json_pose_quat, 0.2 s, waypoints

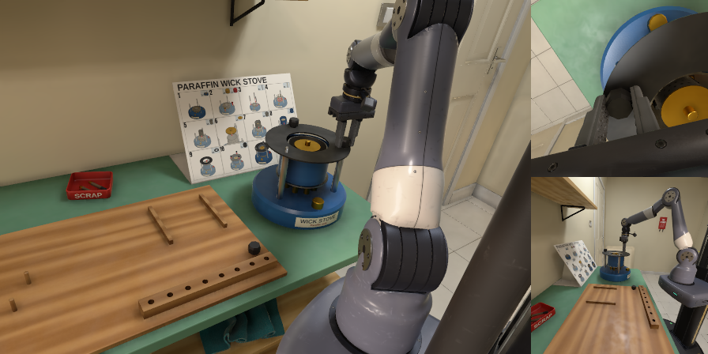R 360 -361 216, 0 0 -100, 44 90 0, 28. Base. Camera -44 524 650, 51 -69 -51, -77 -64 10
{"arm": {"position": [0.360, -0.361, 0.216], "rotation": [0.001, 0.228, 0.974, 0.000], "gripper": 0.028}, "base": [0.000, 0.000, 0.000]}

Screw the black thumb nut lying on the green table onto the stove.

{"arm": {"position": [0.361, -0.361, 0.214], "rotation": [0.001, 0.276, 0.961, 0.000], "gripper": 0.040}}
